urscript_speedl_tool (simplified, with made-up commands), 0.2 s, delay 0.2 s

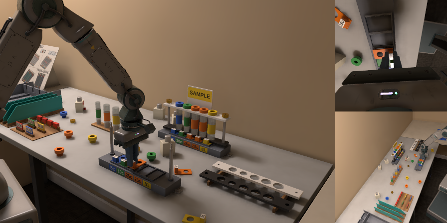R -108 519 963, 0 100 0, -63 0 -78, 11. Base. Camera 582, 1 33 94, 100 -2 0

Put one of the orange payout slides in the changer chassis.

speedl(in_tool([0.001, -0.003, 0.014, 0.00, 0.00, 0.00]), a=5)
rq_move(239)
set_base([0.000, 0.000, 0.00])
